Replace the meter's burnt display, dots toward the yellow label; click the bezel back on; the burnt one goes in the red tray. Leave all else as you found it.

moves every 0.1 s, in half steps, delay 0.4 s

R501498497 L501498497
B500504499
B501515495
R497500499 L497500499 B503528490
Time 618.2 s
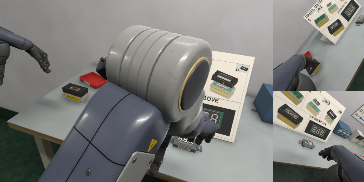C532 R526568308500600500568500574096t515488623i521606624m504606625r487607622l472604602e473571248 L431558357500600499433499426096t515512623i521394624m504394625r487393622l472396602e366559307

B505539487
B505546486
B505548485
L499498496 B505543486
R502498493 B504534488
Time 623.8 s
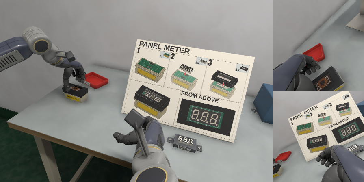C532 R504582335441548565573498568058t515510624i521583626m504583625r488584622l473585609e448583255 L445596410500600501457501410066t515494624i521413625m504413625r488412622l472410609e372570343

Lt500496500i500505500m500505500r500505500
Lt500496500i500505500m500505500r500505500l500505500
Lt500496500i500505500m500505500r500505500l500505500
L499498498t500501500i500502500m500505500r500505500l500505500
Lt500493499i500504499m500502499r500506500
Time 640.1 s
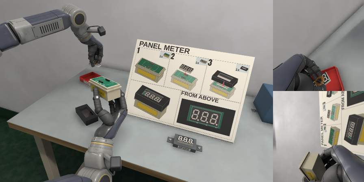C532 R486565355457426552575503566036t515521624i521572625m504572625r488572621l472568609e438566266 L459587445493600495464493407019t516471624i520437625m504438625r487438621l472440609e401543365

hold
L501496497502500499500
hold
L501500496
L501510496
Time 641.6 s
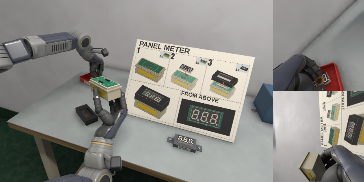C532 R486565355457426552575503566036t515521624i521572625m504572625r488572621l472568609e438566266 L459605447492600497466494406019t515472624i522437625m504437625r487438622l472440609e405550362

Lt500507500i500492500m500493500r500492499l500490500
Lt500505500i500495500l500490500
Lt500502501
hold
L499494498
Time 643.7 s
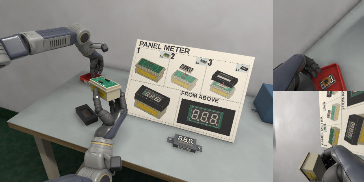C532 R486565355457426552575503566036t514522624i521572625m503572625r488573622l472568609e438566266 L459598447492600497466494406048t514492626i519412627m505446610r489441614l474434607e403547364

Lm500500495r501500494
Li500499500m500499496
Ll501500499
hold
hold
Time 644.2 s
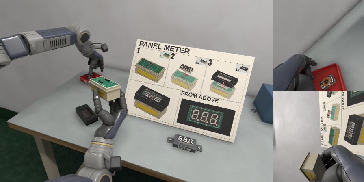C532 R486565355457426552575503566036t514521624i521572625m503572625r487572622l472568609e438566266 L459598447492600497466494406070t515512623i515395624m506458578r489460569l478461562e403547364

Ll500500499
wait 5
L503488484t500486501i499508501
L508476468502498499500t501483499i500512501
L518468443503498497500t500484496i500512501
L527466421502498495500t500488489i500506499
L537466406502498495500t501489485i500508489
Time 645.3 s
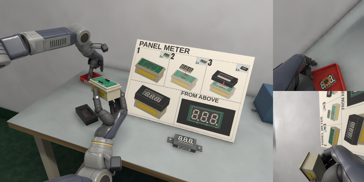C532 R486565355457426552575503566036t514521624i521572625m503572625r487572622l472568609e438566266 L459598447492600497466494406070t515511623i515396624m506456575r490460566l479461560e403547364

L543466404t501489487i500509485e488508496
L548468407501498497500t501489493i501510484e500502500
L552470408501498496500t500497498i501509491e511502500
L558472410501498496500t500497500i500505498
L560472411501498497500t500495498i500503500m500500498r500500499l500500499
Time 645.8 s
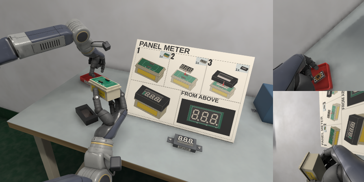C532 R486565355457426552575503566036t514521624i521572625m503572625r487572622l472568609e438566266 L467590428496600500468498405035t516486611i515416621m506456575r490460566l479461560e394552361

L565476414501500497500t500499499i501504499m500500499l501500500
L566478416501500497500t501499500e552492503
L569480419t500498500i501508497e560486502
L572480422501498497500t501487496i502515493m500500497r500500497l500500498e570484499
L577484424t500498500i500502500m500500501r499500500l499500500e576486493
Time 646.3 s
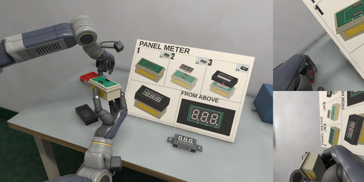C532 R486565355457426552575503566036t514521624i521572625m503572625r487572622l472568609e438566266 L484581402500600502470502405020t516477606i516427609m506456573r490460566l479461559e402553362

L578490426t500503501i499494502r500500501l500500501e580488487
L581494427m500500502e581486482
L582498431e583486475
L583506435499502498500e582490467
L584512437e580488462
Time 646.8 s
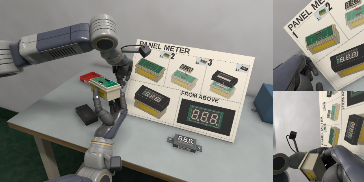C532 R486565355457426552575503566036t514521624i521572625m503572625r487572622l472568609e438566266 L503578383501600503471503404010t517471605i518436605m506457573r490460565l478461559e421549360

L585520439498502501500
L586528442
L583538446
L578548450500502500500
L570560457
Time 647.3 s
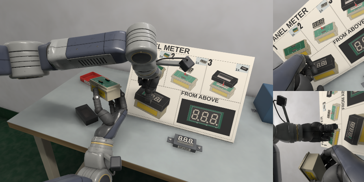C532 R486565355457426552575503566036t514521624i521572625m503572625r487572622l472568609e438566266 L526580366501600502470502405018t517476606i517429607m506456574r490460566l479461560e443545351

L558564467
L537554479499500498500
L518540490
L505520496
L499506498500502500500
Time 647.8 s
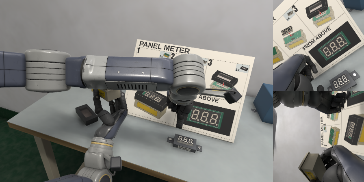C532 R486565355457426552575503566036t514521624i521572625m503572625r487572622l472568609e438566266 L549595352500600501469501405018t517476606i517429607m506456574r490460566l479461560e461545333

hold
hold
hold
hold
L497508499
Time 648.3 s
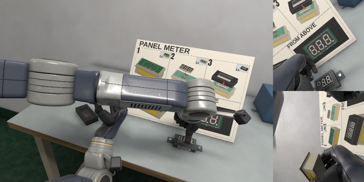C532 R486565355457426552575503566036t514521624i521572625m503572625r487572622l472568609e438566266 L551601351500600500468500405018t517476606i517429607m506456574r490460566l479461560e464546329

L497518499
L497528499499498498500
L496534499
Rt505543482 L496530499
L497518499
L499506498
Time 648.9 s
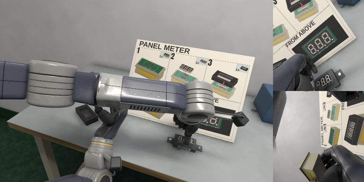C532 R486565355457426552575503566036t514521624i521572625m503572625r487572622l472568609e438566266 L551605351500600500469500405018t517476606i517429607m506456574r490460566l479461560e463548328

hold
hold
Lt500496500i500504500
Lt500495500
L499500498i501504500
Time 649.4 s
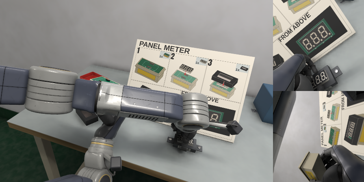C532 R486565355457426552575503566035t515521624i521572625m503572625r487572621l472568609e438566266 L551610351501600500469500405018t517476606i517429607m506456574r490460566l479461560e463550327

Li501504500
Lt500503500i500504500
Lt500503500i499500500
Lt500498499i500502499m500500499r500500499l500500499
Lt501493498i501505497m500500497r500500497l500500497
Rt503543482m501486495r500495499 Lt501490497i501509496
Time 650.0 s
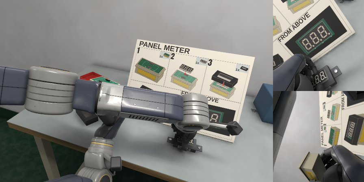C532 R486565355457426552575503566035t515521624i521572625m503572625r487572621l472568609e438566266 L551610351501600500469500405012t517472606i518434607m506457574r490460566l479461560e463550327

Lm500500497r500500497l501500497
Lt501491497i502509497m500500497r500500497l501499497
Lm500500497r500500497
Lm500500497r500500497l500500498
Lm500500497r500500497l500500498
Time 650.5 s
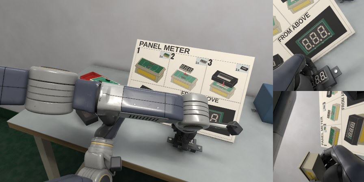C532 R486565355457426552575503566035t515521624i521572625m503572625r487572621l472568609e438566266 L551610351501600500469500405011t517472606i518436607m506457571r490460563l479461557e463550327

hold
Lm500500497r500499498l500499498
hold
hold
L497500499m500499498r499499499l500499499
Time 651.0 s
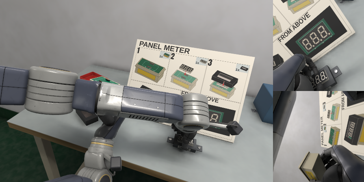C532 R486565355457426552575503566035t515521624i521572625m503572625r487572621l472568609e438566266 L551610351501600500469500405011t517472606i518435608m506456566r490460559l479460553e463550327

hold
Rt502543482
Lm500499500r500499499
hold
L497496499e501492504
L497488499
L497474499500502500500
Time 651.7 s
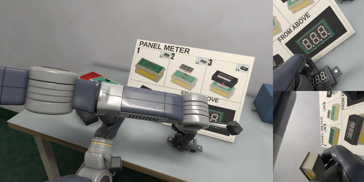C532 R486565355457426552575503566035t515521624i521572625m503572625r487572621l472568609e438566266 L551610351501600500469500405011t518471606i518435608m506455563r490458557l478458551e463550327

L497462497500504500500
L494444494499506498500
L490422489497510497500
L478408491497514497500
L462406494497514497500e462480556
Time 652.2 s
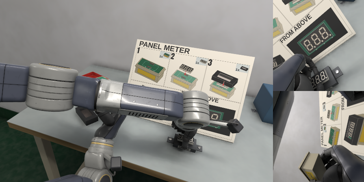C532 R486565355457426552575503566035t514521624i521572625m503572625r487572621l472568609e438566266 L551605351500600500468500405011t518471606i518435608m506455563r490458556l478458551e462548330

L447410500497514497500
L436416505497516499500
L429424510496516499500
L424432512496514499500
L420436513496514499500e432492549
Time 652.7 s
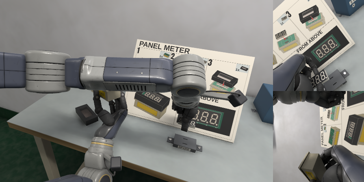C532 R486565355457426552575503566035t514521624i521572625m503572625r487572621l472568609e438566266 L545584350504600497458499409011t518471606i518435608m506455563r490458556l478458551e453544343

L416440515496516499500
L414444515496518499500
L412448516496518499500
L409452513496516499500
L407456511496516499500
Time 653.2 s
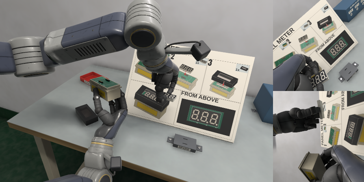C532 R486565355457426552575503566035t514521624i521572625m503572625r487572621l472568609e438566266 L524565353505600494446498416011t518471606i518435608m506455563r490458556l478458551e435543357

L407464507496518499500e423508516
L406474503496518499500e419508511
L423490497496514499500e422502508
L454508495496510501500e443502505
L481514494496506501500e470506500
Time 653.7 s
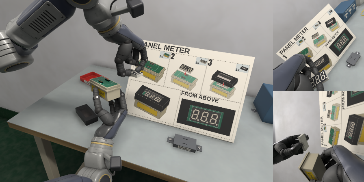C532 R486565355457426552575503566035t514521624i521572625m503572625r487572621l472568609e438566266 L497551357506599489431496427011t518471606i518435608m506455563r490458556l478458551e415545363

L496508495
hold
L499498496
hold
L499504496
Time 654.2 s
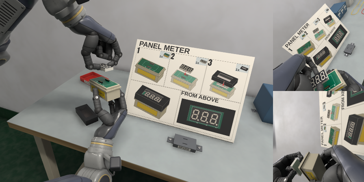C532 R486565355457426552575503566035t514521624i521572625m503572625r487572621l472568609e438566266 L485551357506599486426495433011t518471606i518435608m506455563r490458556l478458551e402546364

L499518496
L501528496503500501500
L500528494
L500522494
L501514496
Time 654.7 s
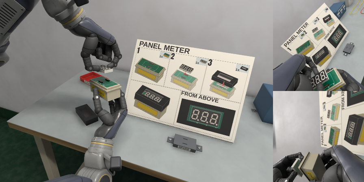C532 R486565355457426552575503566035t514521624i521572625m503572625r487572621l472568609e438566266 L485553357505599486426495433011t518471606i518435608m506455563r490458556l478458551e401547364

L499506496
hold
hold
hold
hold
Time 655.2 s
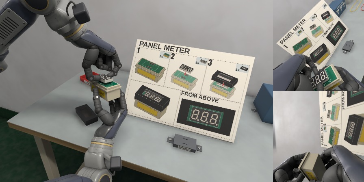C532 R486565355457426552575503566036t514521624i521572625m503572625r487572621l472568609e438566266 L485559356505599487426495433011t518471606i518435608m506455563r490458556l478458551e400551362

L501500496
hold
L501498496
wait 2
L501506496t501489495i501512494r500499500
L500514494t502482491i503518489m500501501l500500501
L500518494t503477488i504522486
L500520494500500500500
L500520494m500500499l500500499
